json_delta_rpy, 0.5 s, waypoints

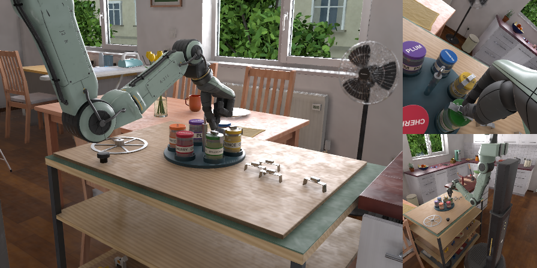R 626 -23 144, 0 0 -100, 99 -15 0, 0, tips 18 50 148, 24 62 150, 8 54 77, -13 51 69. Base. Camera -305 -811 457, 71 65 -27, 67 -74 1

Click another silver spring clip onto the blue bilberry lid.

{"arm": {"position": {"x": 5.5, "y": -41.4, "z": 3.5}, "rotation": {"roll": 0.1, "pitch": 0.0, "yaw": -11.3}, "thumb": {"thumb_x": 1.8, "thumb_y": 16.2, "thumb_z": -7.6}, "index": {"index_x": 2.8, "index_y": -16.4, "index_z": -7.2}, "middle": {"middle_x": 0.0, "middle_y": 0.0, "middle_z": -2.3}, "ring": {"ring_x": 0.0, "ring_y": 0.6, "ring_z": -2.5}}, "base": {"forward": 0.3, "left": 0.0, "turn_left": 0.1}}
